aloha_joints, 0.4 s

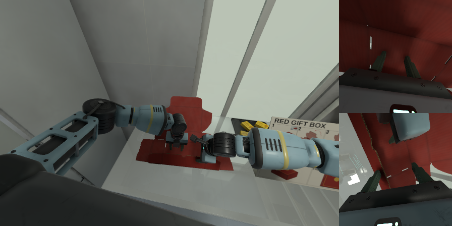R joints 96 30 -108 111 52 -56 0, 457 -49 78, 38 27 -88, 91 4 40, 85. L joints 92 17 -107 80 83 -69 74, 482 71 15, 1 0 -100, 13 -99 0, 51. Torso joints 500. Base. Head 14 40. Camera 115 20 595, 74 19 -65, 24 -97 0
[1.599, 0.291, -1.871, 1.395, 1.451, -1.196, 1.285, 0.46, 1.668, 0.516, -1.887, 1.929, 0.913, -0.969, -0.009, 0.78, 0.500, 0.000, 0.000, 0.000, 0.245, 0.705]

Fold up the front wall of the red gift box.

[1.575, 0.284, -1.881, 1.371, 1.442, -1.175, 1.262, 0.47, 1.641, 0.569, -1.884, 2.098, 0.833, -1.043, 0.100, 0.50, 0.499, 0.000, 0.000, 0.000, 0.247, 0.705]
